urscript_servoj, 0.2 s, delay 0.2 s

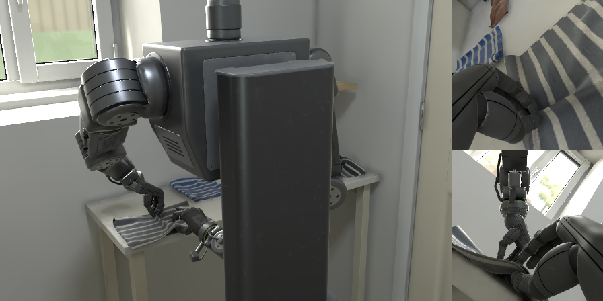R joints 1 21 -60 79 -111 -58 133, 431 -57 827, 87 16 -47, 46 8 88, 12, tips 13 28 103, 18 52 105, 3 53 105, -11 51 102, -24 53 92. L joints 58 -3 -84 26 108 -46 -73, 565 -46 813, 0 0 -100, -14 99 0, 0, tips 13 -36 102, 19 -47 105, 3 -46 104, -11 -43 103, -24 -45 92. Torso joints 825. Base. Camera -728 484 1420, 82 -50 -29, -53 -85 -3
servoj([0.0253, 0.3733, -1.0520, 1.3712, -1.9312, -1.0081, 2.3170]) # right
rq_move(217) # right
set_thumb([0.013, 0.028, 0.103]) # right
set_index([0.018, 0.052, 0.105]) # right
set_middle([0.003, 0.053, 0.105]) # right
set_ring([-0.011, 0.051, 0.102]) # right
set_little([-0.024, 0.053, 0.092]) # right
servoj([1.0063, -0.0470, -1.4609, 0.4573, 1.8788, -0.8056, -1.2819]) # left
rq_move(255) # left
set_thumb([0.013, -0.036, 0.102]) # left
set_index([0.019, -0.047, 0.105]) # left
set_middle([0.003, -0.046, 0.104]) # left
set_ring([-0.011, -0.043, 0.103]) # left
set_little([-0.024, -0.045, 0.092]) # left
set_torso([0.825])
set_base([0.000, 0.000, 0.0000])

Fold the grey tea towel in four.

servoj([0.0269, 0.3671, -1.0599, 1.3438, -1.9416, -1.0221, 2.3368]) # right
rq_move(247) # right
set_thumb([0.013, 0.031, 0.104]) # right
set_index([0.018, 0.047, 0.105]) # right
set_middle([0.003, 0.045, 0.105]) # right
set_ring([-0.011, 0.043, 0.102]) # right
set_little([-0.024, 0.045, 0.092]) # right
servoj([1.0033, -0.0520, -1.4596, 0.4447, 1.8799, -0.8066, -1.2908]) # left
set_thumb([0.015, -0.050, 0.096]) # left
set_index([0.017, -0.037, 0.101]) # left
set_middle([0.003, -0.043, 0.103]) # left
set_ring([-0.011, -0.044, 0.102]) # left
set_little([-0.023, -0.045, 0.092]) # left
